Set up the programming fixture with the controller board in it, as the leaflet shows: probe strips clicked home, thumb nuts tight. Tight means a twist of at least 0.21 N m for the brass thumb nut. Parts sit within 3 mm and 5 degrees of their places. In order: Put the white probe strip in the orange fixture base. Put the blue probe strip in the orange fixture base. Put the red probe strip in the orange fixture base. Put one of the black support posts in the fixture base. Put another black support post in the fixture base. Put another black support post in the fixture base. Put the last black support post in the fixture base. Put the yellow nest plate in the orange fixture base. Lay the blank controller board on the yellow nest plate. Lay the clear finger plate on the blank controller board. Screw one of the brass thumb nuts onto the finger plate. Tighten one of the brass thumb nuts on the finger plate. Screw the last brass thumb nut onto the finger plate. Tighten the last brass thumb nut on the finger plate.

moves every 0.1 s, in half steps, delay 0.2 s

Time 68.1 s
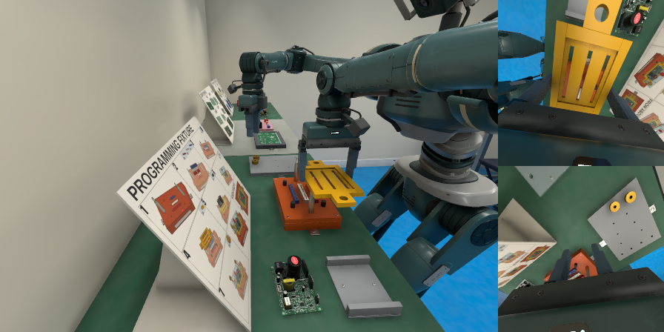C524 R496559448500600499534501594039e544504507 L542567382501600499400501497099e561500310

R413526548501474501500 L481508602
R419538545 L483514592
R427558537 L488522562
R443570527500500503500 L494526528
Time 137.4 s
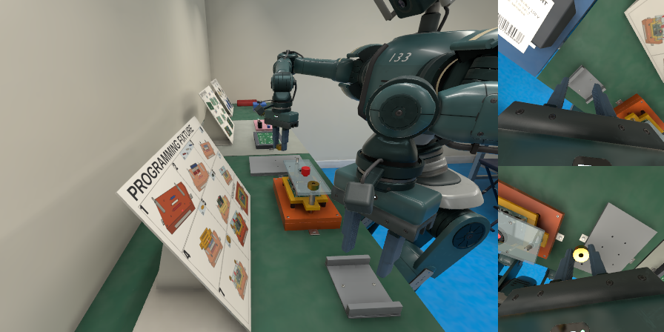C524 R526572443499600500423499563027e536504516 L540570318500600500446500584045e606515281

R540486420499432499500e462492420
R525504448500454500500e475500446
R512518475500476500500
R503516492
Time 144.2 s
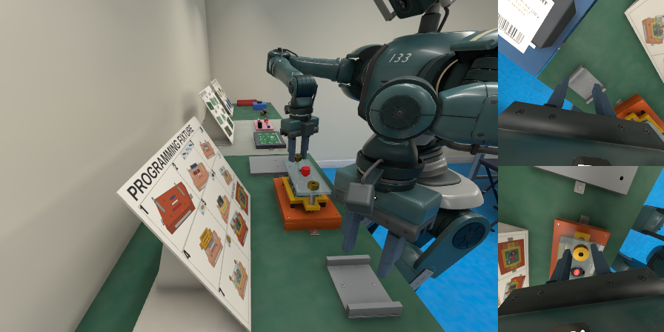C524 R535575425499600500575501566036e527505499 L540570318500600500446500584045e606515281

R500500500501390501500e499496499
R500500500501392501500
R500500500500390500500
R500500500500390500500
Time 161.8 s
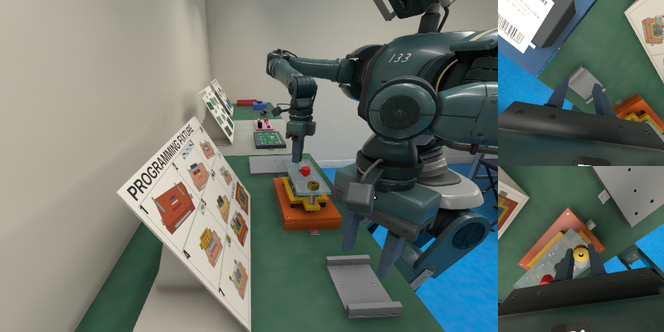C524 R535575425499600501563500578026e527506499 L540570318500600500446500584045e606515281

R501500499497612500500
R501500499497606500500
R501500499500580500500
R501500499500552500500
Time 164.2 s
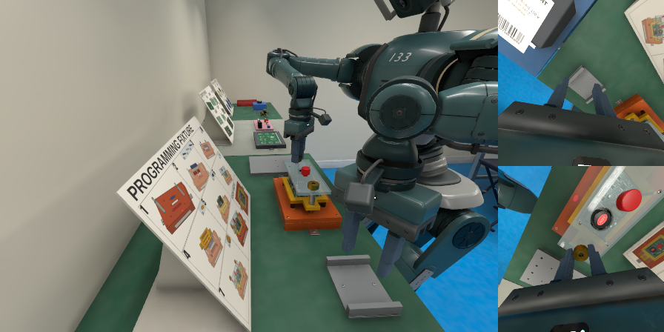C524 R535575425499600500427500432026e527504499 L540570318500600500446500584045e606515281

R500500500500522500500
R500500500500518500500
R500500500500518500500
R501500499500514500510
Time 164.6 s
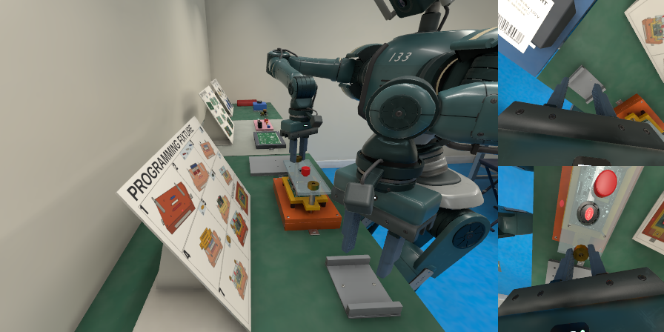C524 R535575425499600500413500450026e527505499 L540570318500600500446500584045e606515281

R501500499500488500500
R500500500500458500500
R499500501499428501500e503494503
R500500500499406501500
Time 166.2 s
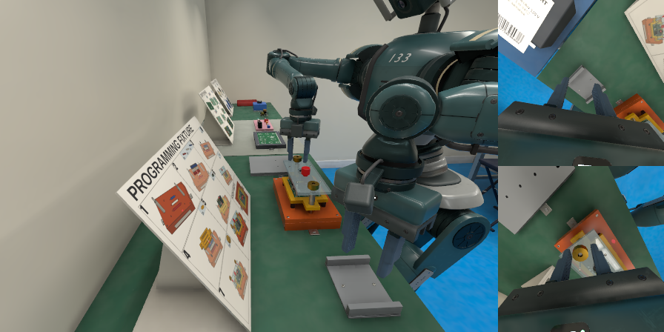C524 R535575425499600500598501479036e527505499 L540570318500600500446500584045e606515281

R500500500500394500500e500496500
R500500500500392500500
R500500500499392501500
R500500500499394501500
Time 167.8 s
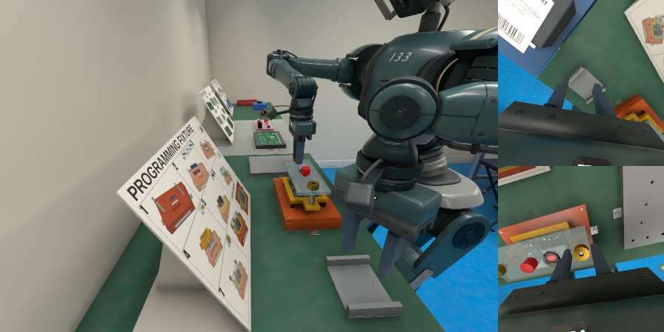C524 R535575425499600500503500600031e527506499 L540570318500600500446500584045e606515281

R500500500499600499500
R500500500499600499500e501496501
R500500500500602500500
R500500500500602500500
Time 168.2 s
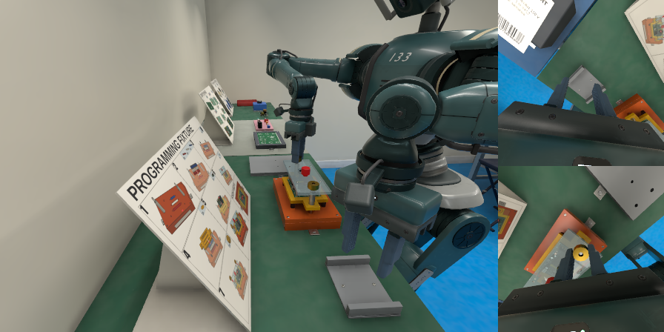C524 R535575425499600500571501570026e527505499 L540570318500600500446500584045e606515281

R500500500500600500500
R500500500500602500500
R500500500499600499500
R500500500499600499500e501494501
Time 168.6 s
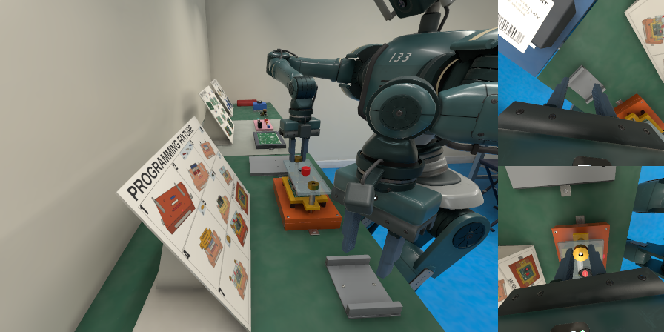C524 R535575425499600500600501502026e527505499 L540570318500600500446500584045e606515281

R501500499499602499500
R501500499500600497500
R501500499499588499500
R501500499499574499500
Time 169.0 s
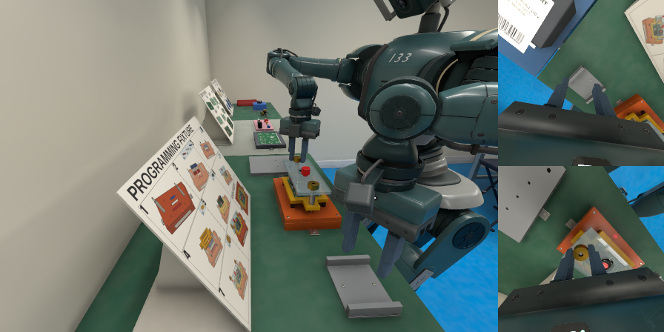C524 R535576425499600500580501440026e527505499 L540570318500600500446500584045e606515281

R501500499499558499500
R501500499499546499500
R501500499499540499500
R501500499499540499500
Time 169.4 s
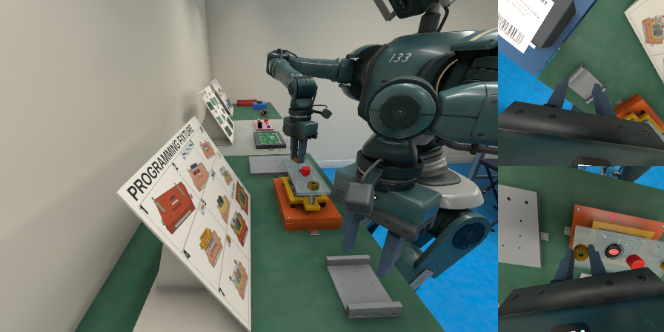C524 R535576425499600500536501407026e527505499 L540570318500600500446500584045e606515281

R501500499499540499500
R501500499499536499500
R501500499499528499500e500496500
R501500499499520499500
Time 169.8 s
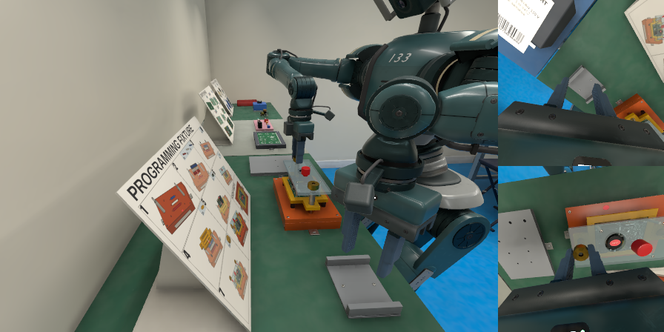C524 R535576425499600500509500400026e527505499 L540570318500600500446500584045e606515281

R500500500500500500500
L500500500
hold
hold
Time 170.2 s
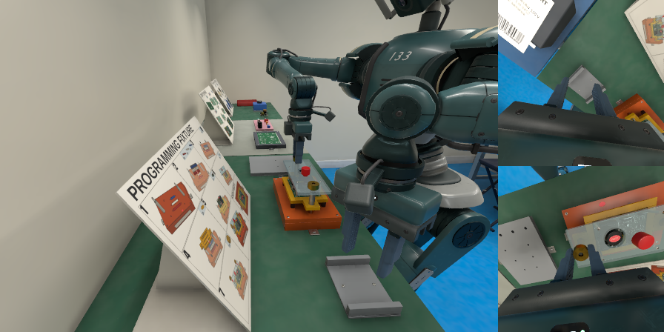C524 R535576425499600500503500400026e527505499 L540570318500600500446500584045e606514281

hold
R500500500500500500500
R500500500500510500500
R500500500500522500500
R500500500500528500500
R500500500500526500500
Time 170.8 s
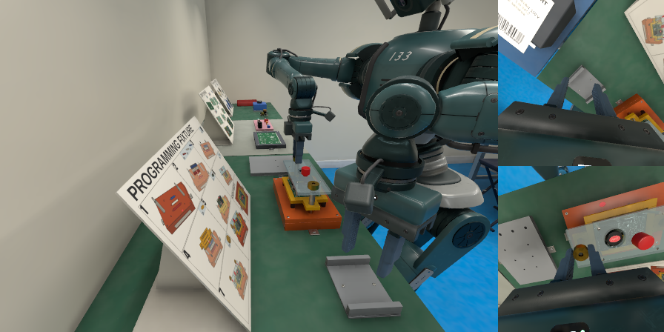C524 R535576425499600500501500400026e527505499 L540570318500600500446500584045e606515281

R500500500500516500500
hold
R500500500500504500500
hold
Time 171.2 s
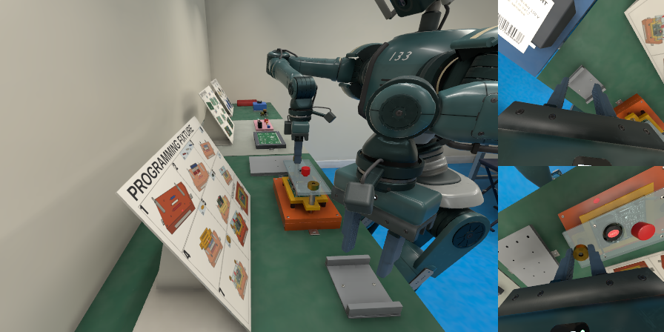C524 R535576425499600500485500401026e527505499 L540570318500600500446500584045e606515281

hold
R500500500500502500510
hold
hold
hold
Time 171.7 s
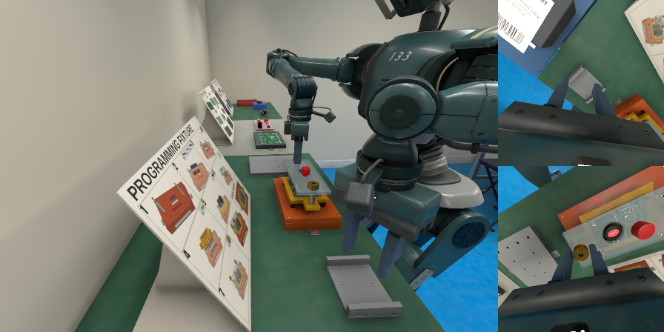C524 R535576425499600500484500401036e527505499 L540570318500600500446500584045e606515281

R500496500
R500478500
R500456503
R500434514
R499426531500500500524
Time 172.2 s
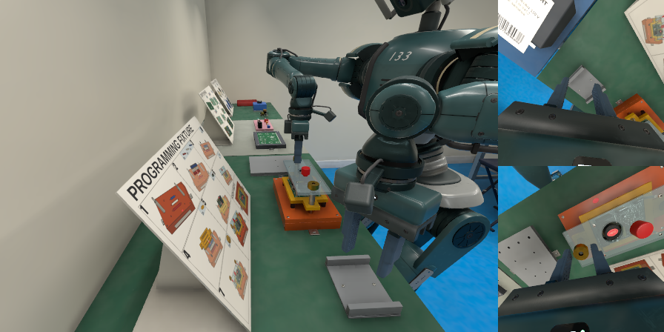C524 R535572425499600500484500401036e528502499 L540570318500600500446500584045e606515281

R498436555
R497454575
R499470579
R500484572
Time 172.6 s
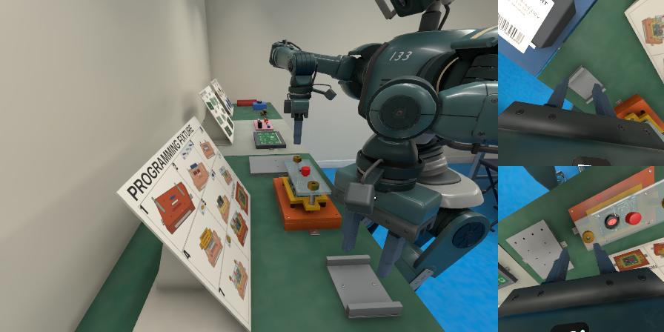C524 R534558434499600500484500401055e535497512 L540570318500600500446500584045e606515281

R499500548
R498512524
R498512507
hold
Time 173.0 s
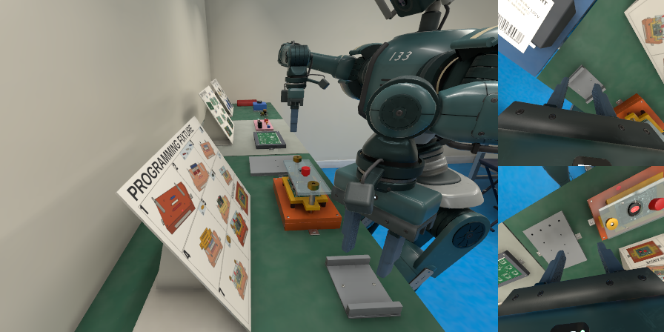C524 R534556447499600500484500401060e542499523 L540570318500600500446500584045e606515281

hold
hold
hold
hold
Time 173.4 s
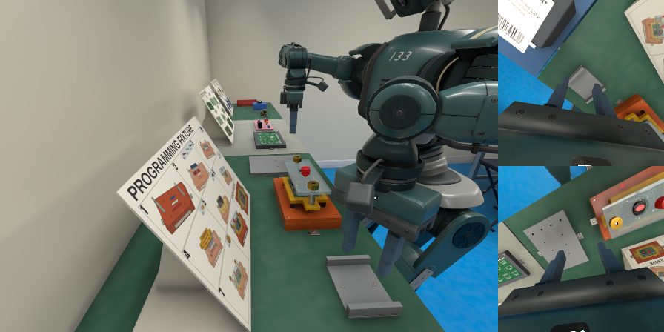C524 R534557448499600500484500401060e542499523 L540570318500600500446500584045e606515281

hold
hold
hold
hold
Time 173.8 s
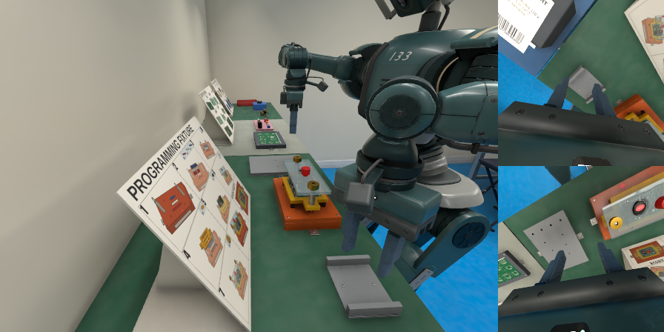C524 R534557448499600500484500401060e542499523 L540570318500600500446500584045e606515281

hold
hold
hold
hold
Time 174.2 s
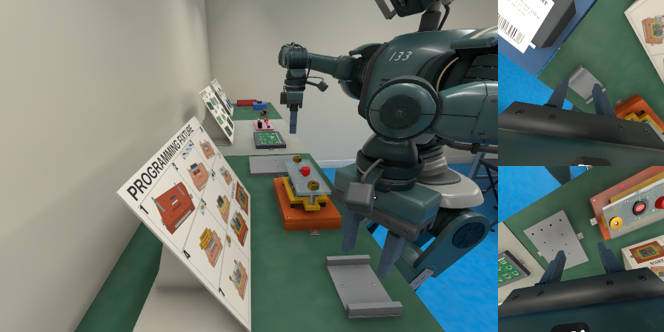C524 R534557448499600500484500401060e542499523 L540570318500600500446500584045e606515281

done
